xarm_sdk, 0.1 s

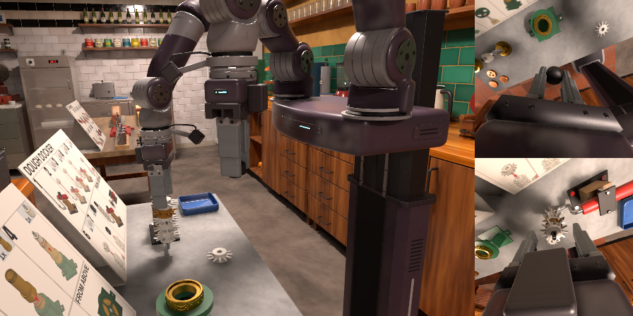R 473 23 149, -1 0 -100, -26 -97 0, 73. L 383 294 282, 0 0 -100, -57 -82 0, 31. Base. Camera 518 760 420, -28 -93 -26, -96 29 -3
right.set_servo_cartesian([472.6, 22.8, 149.2, 179.9, 0.8, -15.0])
right.set_gripper_position(660)
left.set_servo_cartesian([382.5, 293.7, 282.4, 179.9, -0.2, -34.5])
left.set_gripper_position(278)
base.move(0.0, 0.0, 0.0)

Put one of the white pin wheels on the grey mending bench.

right.set_servo_cartesian([472.4, 22.9, 139.3, 180.1, 0.6, -15.0])
left.set_servo_cartesian([382.1, 293.6, 282.6, 179.9, -0.1, -34.5])
left.set_gripper_position(161)
base.move(0.0, -0.1, 0.0)
